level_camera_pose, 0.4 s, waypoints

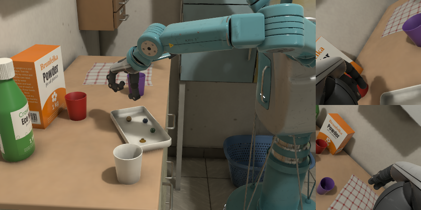R 87 126 1146, 0 100 0, -100 0 6, 96, tips 15 -12 123, 21 106 124, 4 106 125. L -96 389 869, -9 99 6, 78 11 -61, 27, tips 16 -18 107, 16 -76 109, 6 -44 74. Camera 474, 0 43 90, 100 -1 0
R522531537500600500400500506096t500500500i500500500m500500500 L476597467491599506578511439027t500500500i500500500m500500500

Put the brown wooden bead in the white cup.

L478604467495600504573506432011t501489499i501511500
